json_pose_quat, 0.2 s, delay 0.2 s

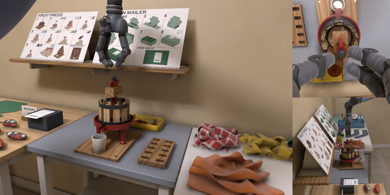R 695 -19 341, 1 6 -100, -20 98 5, 19, tips 0 -22 176, 15 19 177, -15 20 178. Base. Camera 141 -580 395, 79 56 -24, 59 -81 3
{"arm": {"position": [0.695, -0.019, 0.341], "rotation": [0.008, -0.102, 0.994, 0.027], "gripper": 0.019, "thumb": [0.000, -0.022, 0.176], "index": [0.015, 0.019, 0.177], "middle": [-0.015, 0.020, 0.178]}, "base": [0.000, 0.000, 0.000]}

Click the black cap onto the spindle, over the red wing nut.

{"arm": {"position": [0.626, -0.041, 0.382], "rotation": [0.006, -0.102, 0.994, 0.026], "gripper": 0.060, "thumb": [0.000, -0.042, 0.177], "index": [0.015, 0.040, 0.178], "middle": [-0.015, 0.040, 0.178]}}
